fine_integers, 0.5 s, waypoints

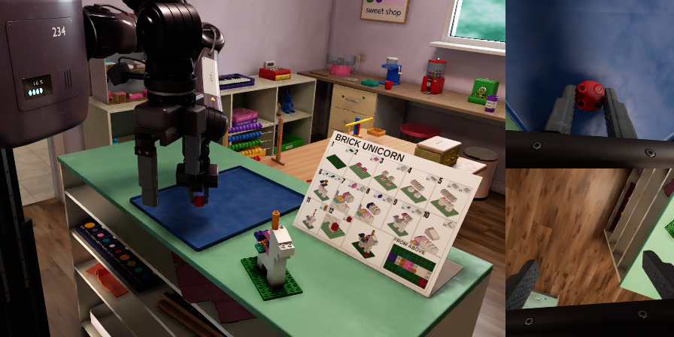R 489 -153 377, 0 0 -100, 0 100 0, 110. L 281 354 74, -14 37 -92, 93 36 1, 29. Base. Camera 786 -667 644, -30 87 -38, 94 34 5
48947,-15299,37726,-10,-31383,39,11000,28072,35359,7413,-15792,-23052,-3286,2922,0,0,0

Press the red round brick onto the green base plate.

48853,-15368,37730,-5,-31381,17,11000,42642,21987,6666,-22349,-17764,-4606,0,-4,-7,2
